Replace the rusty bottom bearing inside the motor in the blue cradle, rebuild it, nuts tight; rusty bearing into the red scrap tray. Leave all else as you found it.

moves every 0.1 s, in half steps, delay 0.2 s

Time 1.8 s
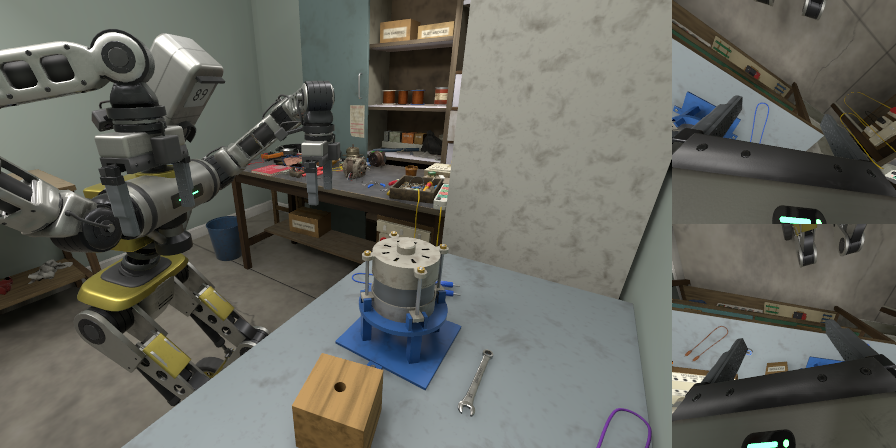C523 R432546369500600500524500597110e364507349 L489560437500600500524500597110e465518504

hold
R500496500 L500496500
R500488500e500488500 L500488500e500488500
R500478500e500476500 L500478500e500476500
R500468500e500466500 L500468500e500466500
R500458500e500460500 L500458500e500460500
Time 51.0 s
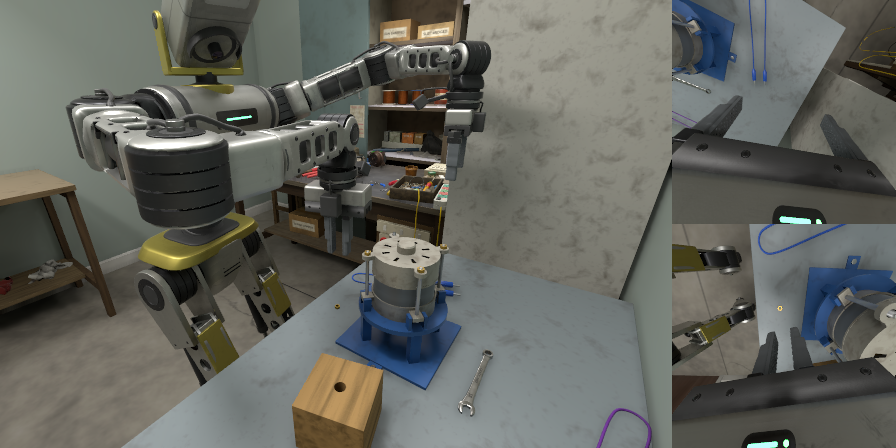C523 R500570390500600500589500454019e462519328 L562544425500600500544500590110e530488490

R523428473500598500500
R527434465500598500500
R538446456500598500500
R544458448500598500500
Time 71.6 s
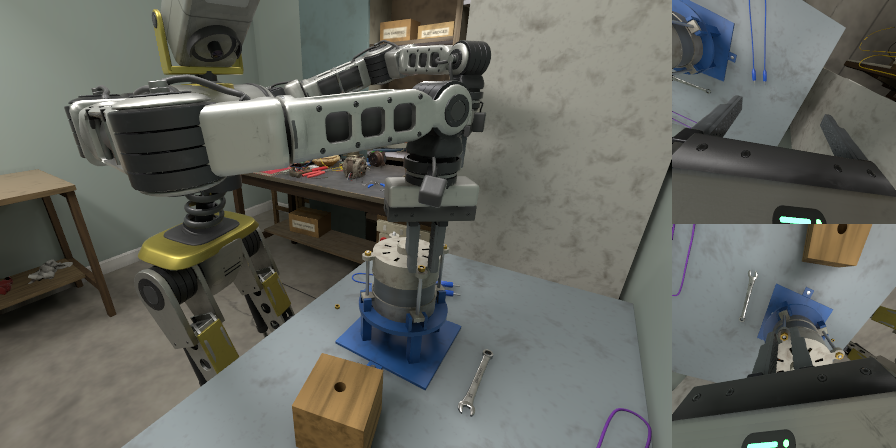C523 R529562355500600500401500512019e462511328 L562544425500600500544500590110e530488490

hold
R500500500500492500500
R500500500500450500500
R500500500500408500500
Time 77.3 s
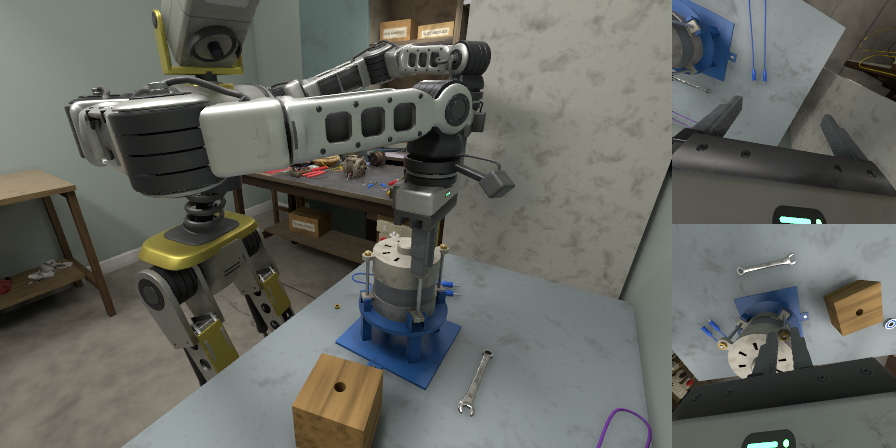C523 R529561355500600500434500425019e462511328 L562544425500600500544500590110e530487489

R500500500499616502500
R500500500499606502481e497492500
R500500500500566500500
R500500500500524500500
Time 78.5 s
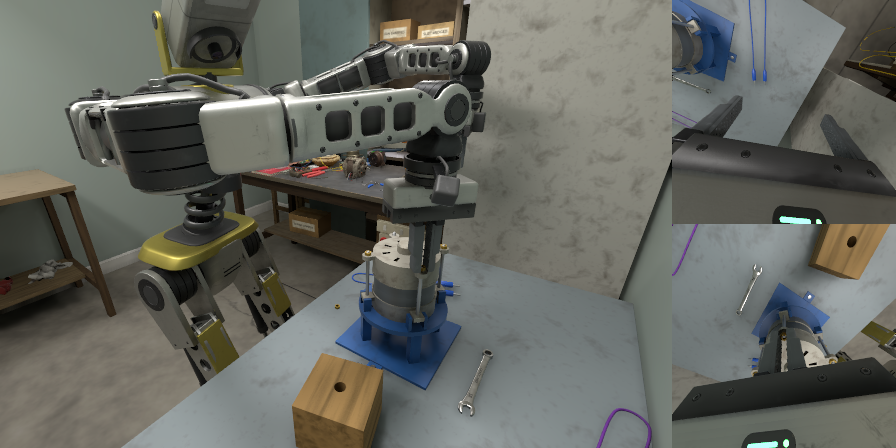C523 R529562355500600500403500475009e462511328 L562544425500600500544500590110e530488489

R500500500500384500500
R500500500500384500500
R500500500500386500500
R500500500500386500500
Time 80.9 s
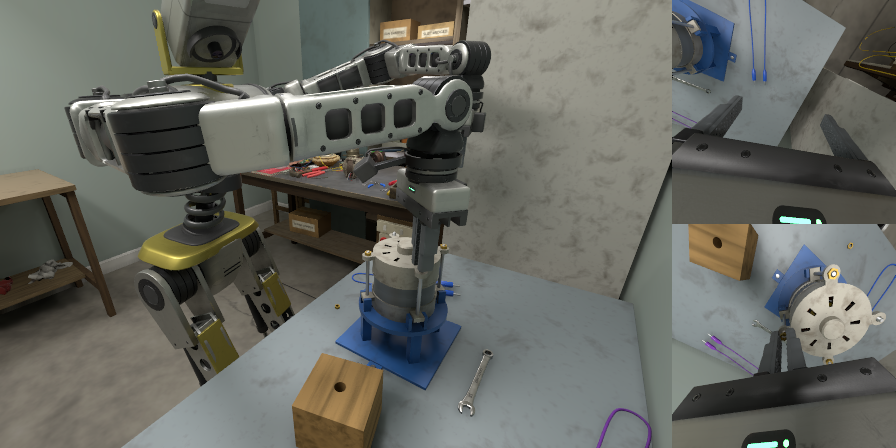C523 R529560355500600500479500598009e462511328 L562544425500600500544500590110e530487489

R497490503500504500500
R494478510500512500500
R481476534500526500500
R467480561500542500500
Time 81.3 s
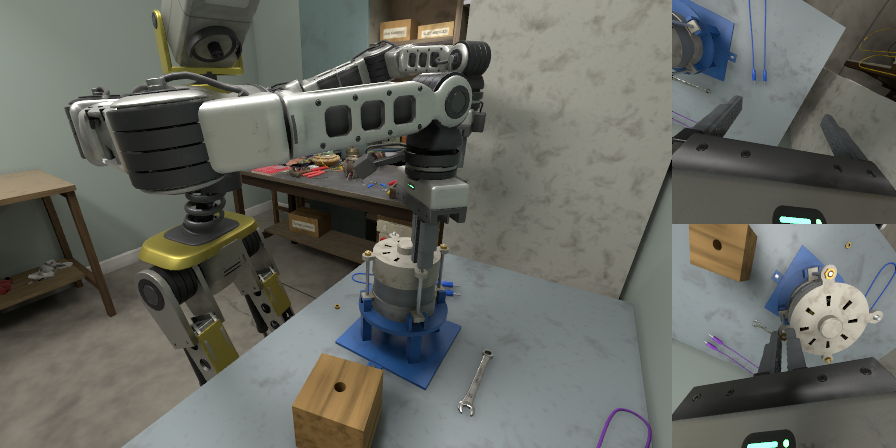C523 R528559355500600500482500598009e462511328 L562544425500600500544500590110e530487489

R453490586500558500500
R444500600500566500500
R442510605502570501500
R443520604502572501500
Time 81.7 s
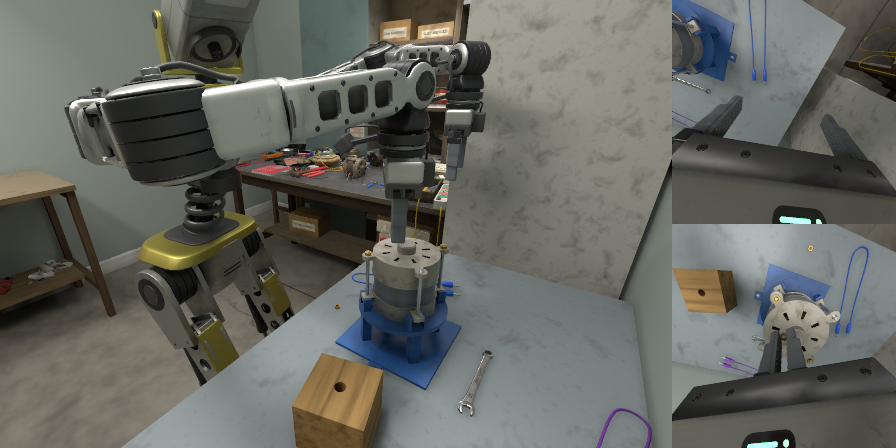C523 R520555370501600500517500599009e462509328 L562544425500600500544500590110e530487489

R451546592502572501500
R458574577502572501500
R468596559502572501500
R478608541500572500500
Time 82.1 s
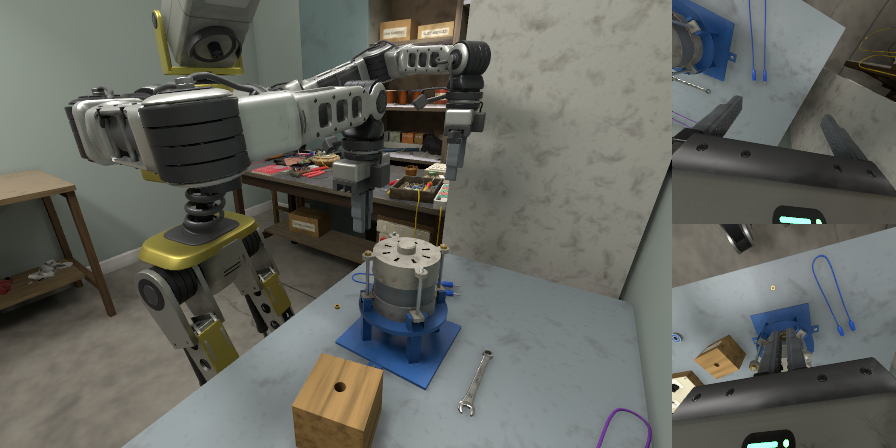C523 R509563391500600500565500576009e466510332 L562544425500600500544500590110e530487489

R485614527501572498500
R491616516501570498500
R495604509500562500500
R497588503500552500500
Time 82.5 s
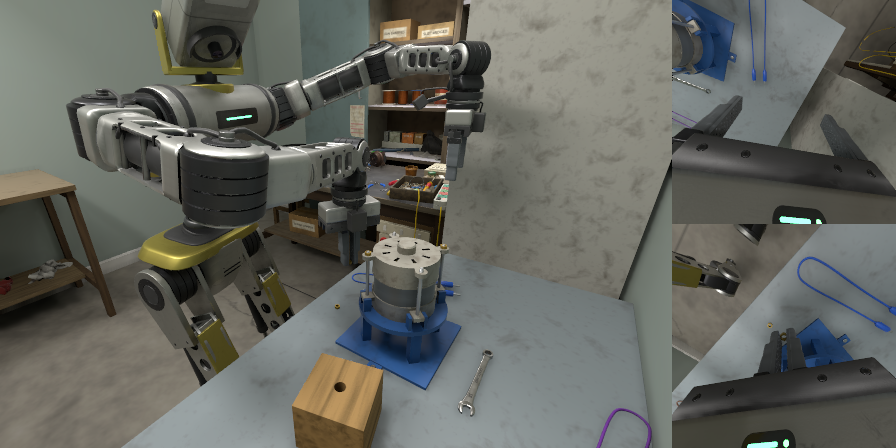C523 R504587399500600500595500532009e469523336 L562544425500600500544500590110e530487489

R500562500500532497500
R500540500501512498500
R500524500500504500500
R500514500
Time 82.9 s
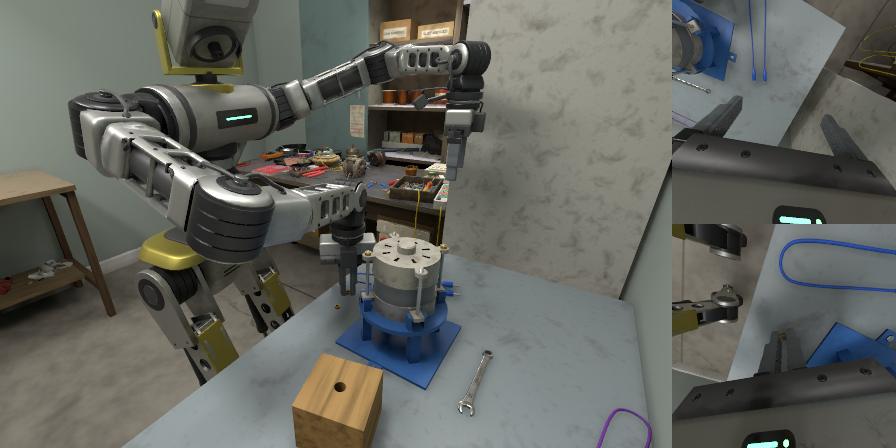C523 R504604400500600500600500501009e468534339 L562544425500600500544500590110e530487489

hold
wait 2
R500502500
R500500500500498500510
hold
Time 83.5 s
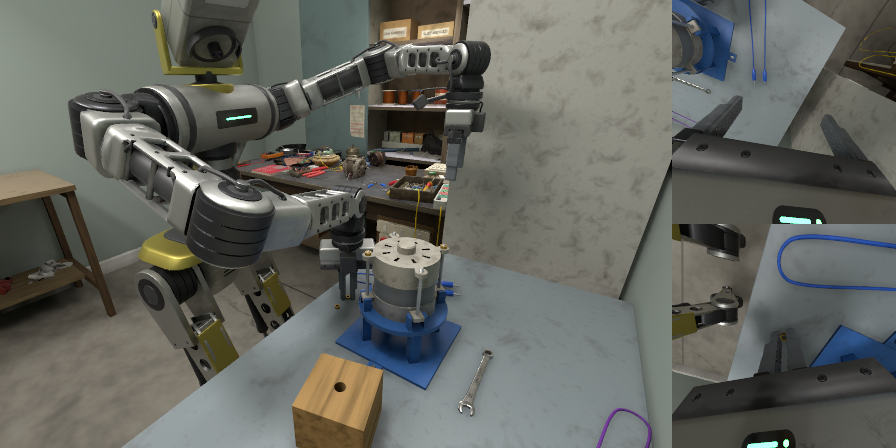C523 R504606400500600500600500500009e468536339 L562544425500600500544500590110e530487489

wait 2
R500498500
R500486500500502500500
R501470498500510500500
R501450498500542500500e501476490
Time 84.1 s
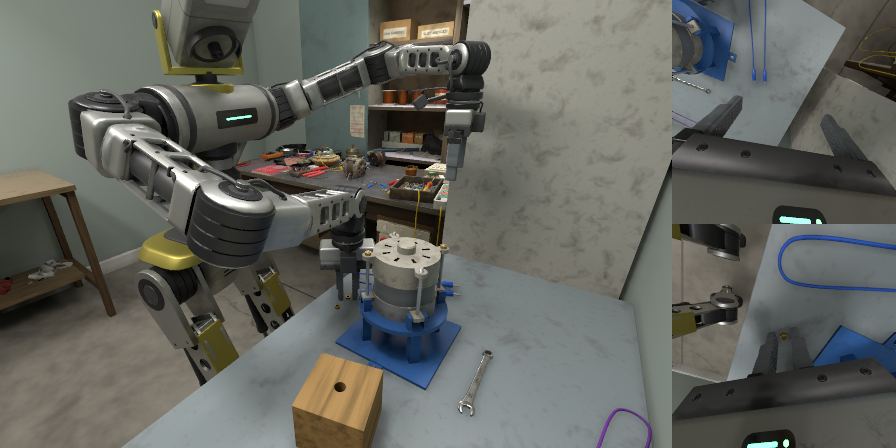C523 R504606400500600500600500500019e468536339 L562544425500600500544500590110e530487489

R498432499500576500500e502472491
R500422497500592500500
R500422497500594500500
R501422496500596500500
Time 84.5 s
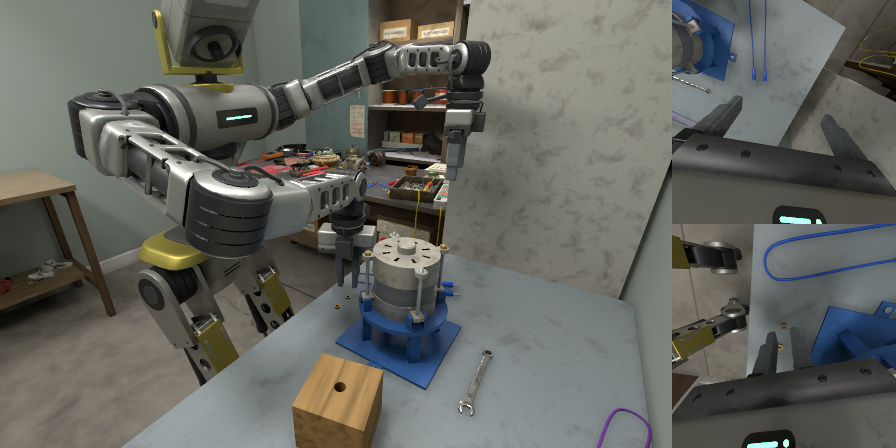C523 R504596400500600500595500470019e468531338 L562544425500600500544500590110e530487489

R502422494502596501500
R503422490502596501500
R503422487499596502500
R503424484499596502500
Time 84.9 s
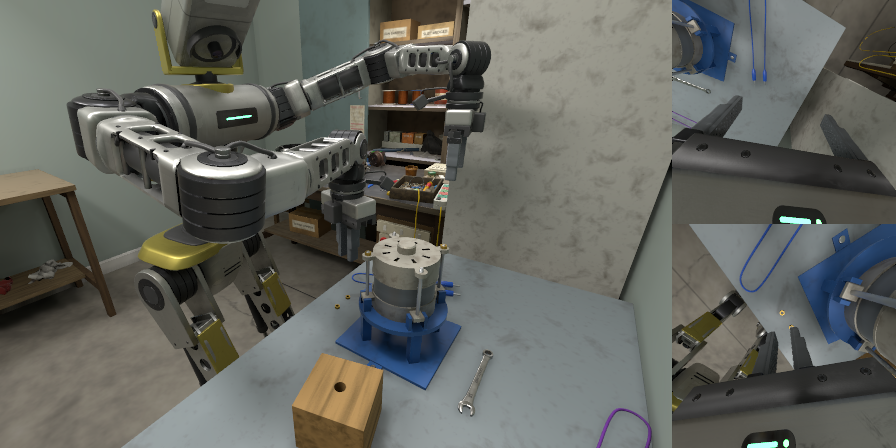C523 R504580399501600500559500420019e468526336 L562544425500600500544500590110e530487489

R504426480500596500500e495452488
R508430470500596500500e489436482 Le500500500
R509438458500596500500e480444477
R511460444500596500500
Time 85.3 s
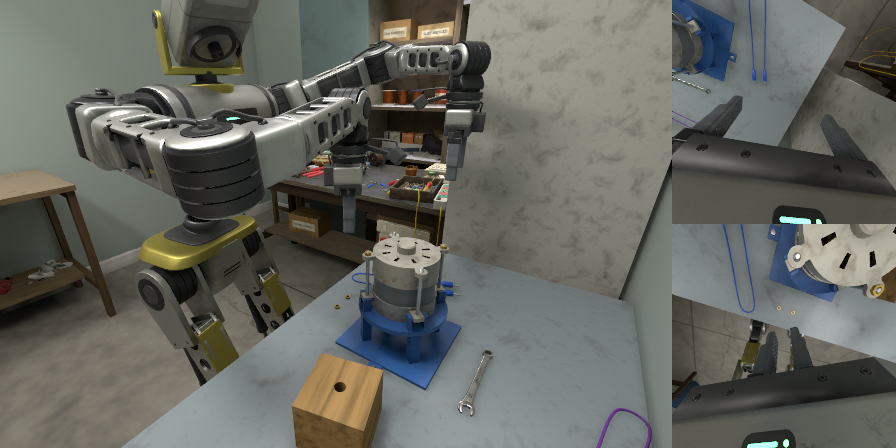C523 R505561396500600500482500402019e468517334 L562544425500600500544500590110e530488489

R514484431499596502500
R518504426502594501500
R518518426500594500500
R515532434500592500500
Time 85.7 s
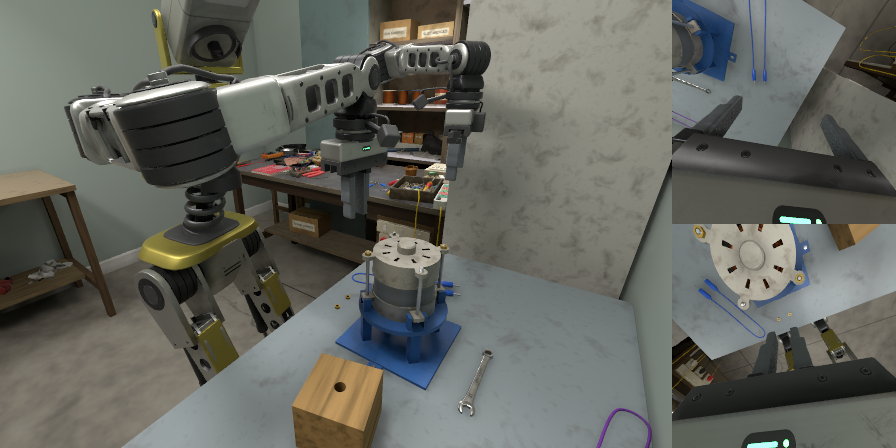C523 R507552384500600500421500439019e462509328 L562544425500600500544500590110e530487489

R511540447500582500500
R508538470500552500500
R502532491499522502500
R500518500
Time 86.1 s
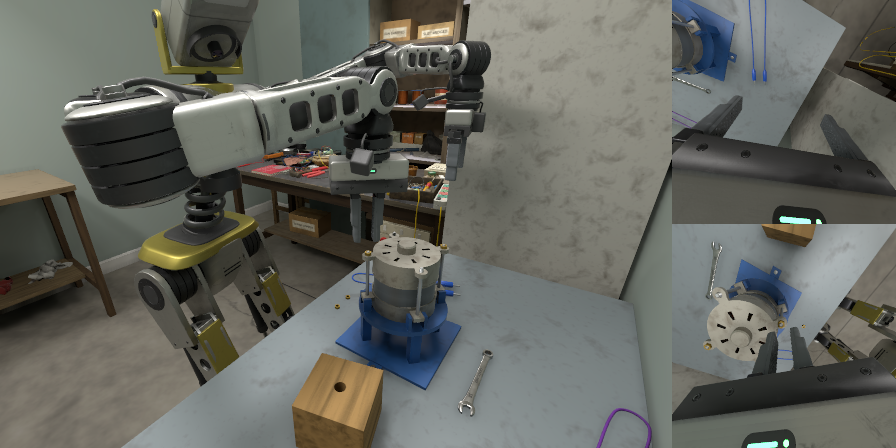C523 R510558369500600501400500502019e456512323 L562544425500600500544500590110e530487489

R500506500498500499500
R500500500
hold
R500500500500500500481
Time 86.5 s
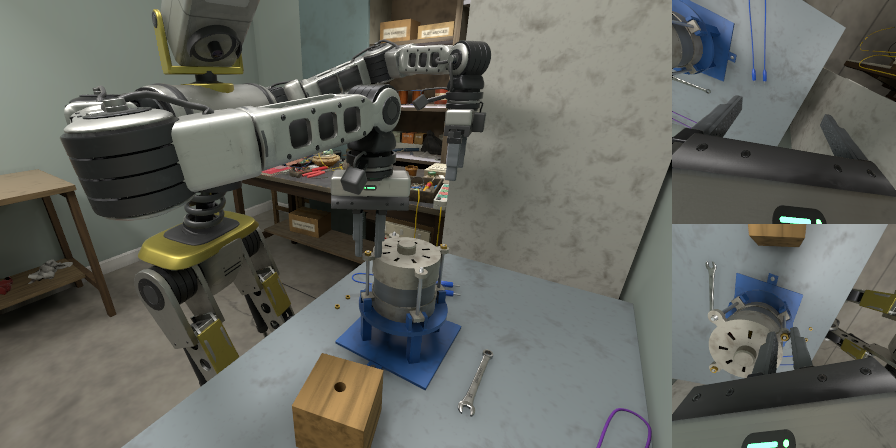C523 R511562368500600500401500512019e455514322 L562544425500600500544500590110e530487489

hold
hold
hold
R500500500500492500500
